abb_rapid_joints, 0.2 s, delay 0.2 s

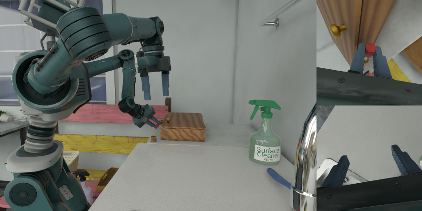R joints 126 61 -101 115 -70 99 -70, 387 -262 1163, 7 -1 -100, 82 57 5, 80. L joints 110 7 -136 118 -133 85 26, 477 112 968, 76 31 -57, -65 27 -71, 17. Torso joints 437. Base. Camera 218 -947 1236, 24 96 -15, 97 -24 0
T_ROB_R: MoveAbsJ [125.6,60.7,-101.2,115.4,-69.6,98.8,-69.9], vmax, fine, tool0;
T_ROB_R: g_MoveTo 80.3;
T_ROB_L: MoveAbsJ [110.0,7.0,-135.6,118.2,-132.5,85.0,25.9], vmax, fine, tool0;
T_ROB_L: g_MoveTo 16.7;
Set_torso [437.2];
Set_base [0.0,0.0,0.0];

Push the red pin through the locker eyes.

T_ROB_R: MoveAbsJ [125.7,60.6,-101.1,115.3,-69.5,98.8,-69.8], vmax, fine, tool0;
T_ROB_L: MoveAbsJ [109.4,9.4,-135.2,118.7,-134.2,85.3,24.5], vmax, fine, tool0;
T_ROB_L: g_MoveTo 0.5;
